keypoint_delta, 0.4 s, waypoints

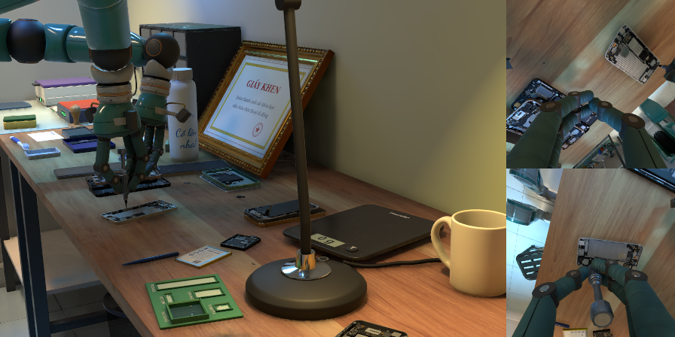R -240 324 1190, 1 100 0, 63 -1 78, 4, tips 0 -10 145, 12 9 146, -12 13 145. L -231 333 1342, -20 95 -23, -33 -29 -90, 0, tips 0 6 145, 12 -4 146, -12 -3 146. Base. Camera 391, -1 25 97, 100 2 0

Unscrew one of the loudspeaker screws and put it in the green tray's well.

R502500502496500518504500482t500521489i500490496m500478489 L500502501500499498500499497t500498499i500502499m500502500 B501500500
